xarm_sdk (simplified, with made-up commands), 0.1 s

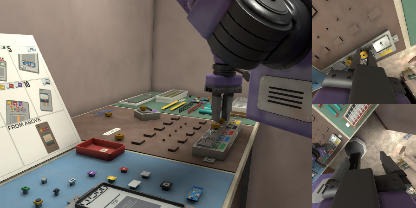R 337 -258 308, 0 0 -100, 0 -100 0, 94. L 342 19 50, 0 0 -100, -15 -99 0, 23. Base. Camera -241 587 252, 84 -50 -21, -50 -86 3
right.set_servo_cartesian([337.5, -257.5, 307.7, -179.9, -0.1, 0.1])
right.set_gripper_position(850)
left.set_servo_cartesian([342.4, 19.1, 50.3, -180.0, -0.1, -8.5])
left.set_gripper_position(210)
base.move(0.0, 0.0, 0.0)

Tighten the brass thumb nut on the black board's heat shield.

right.set_servo_cartesian([337.8, -257.0, 307.7, -179.9, -0.1, 0.1])
left.set_servo_cartesian([343.3, 19.8, 50.3, -180.0, -0.1, -15.5])
left.set_gripper_position(110)
base.move(0.1, 0.0, 0.0)
